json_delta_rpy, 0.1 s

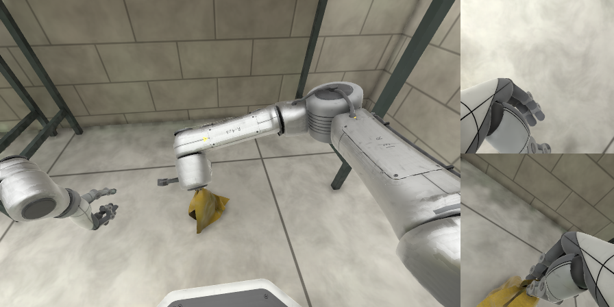R 579 43 216, 5 0 -100, 99 -10 5, 0, tips 17 44 135, 26 58 137, 8 53 136, -11 47 60. L 525 308 252, 79 -36 -50, 46 -20 87, 35, tips 14 -25 134, 26 -76 136, 7 -76 135, -11 -43 71. Base. Camera 133 -9 780, 72 -9 -69, -12 -99 0

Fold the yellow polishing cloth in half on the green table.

{"right": {"position": {"x": -5.0, "y": -7.2, "z": 13.4}, "rotation": {"roll": -0.3, "pitch": 0.3, "yaw": 0.5}}}
